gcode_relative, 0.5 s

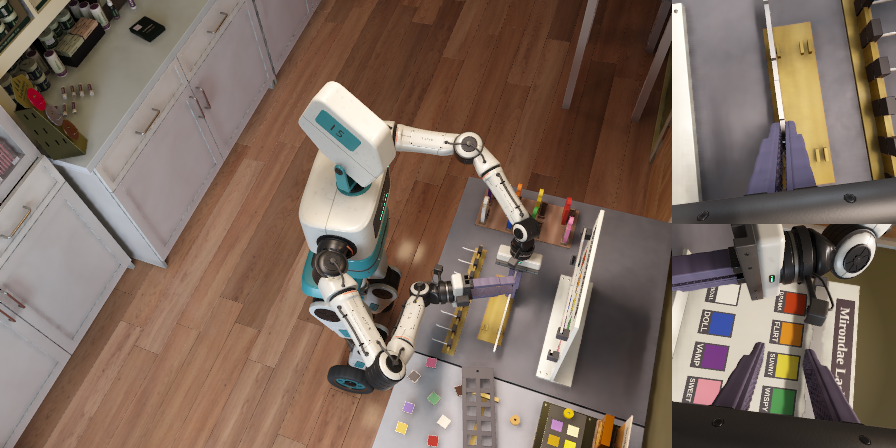R 535 -113 237, 95 30 0, 0 0 100, 48. L 549 -44 58, -5 -34 -94, -99 13 0, 5. Base. Camera 462 -985 1897, -24 50 -83, 96 25 -13

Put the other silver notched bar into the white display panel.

T1 G91 G1 X-42.5 Y5.7 Z-28.9 A0.0 B0.5 C0.0 S48.3
T2 G91 G1 X-2.4 Y0.3 Z118.1 A0.1 B-0.3 C0.1 S0.2
